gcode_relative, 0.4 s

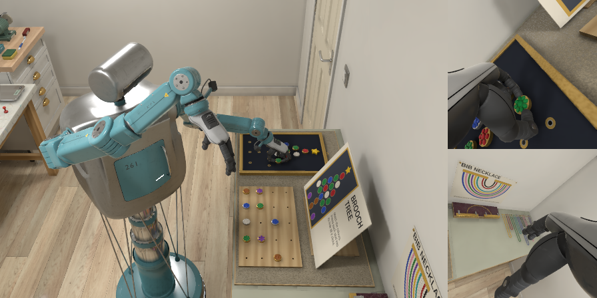R 505 56 621, 0 0 -100, 100 0 0, 96, tips 15 -12 123, 21 106 124, 4 106 125. L 169 640 22, 0 0 -100, -64 -77 0, 14, tips 17 -26 107, 18 -66 108, 6 -45 63. Base. Camera 1201 -436 1386, -61 45 -65, 61 79 -3

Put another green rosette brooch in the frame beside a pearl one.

T2 G91 G1 X0.0 Y0.0 Z0.0 A0.0 B0.0 C0.0 S14.2
T2 M100 (thumb) -0.2 5.3 1.9
T2 M100 (index) -0.9 -7.1 2.0
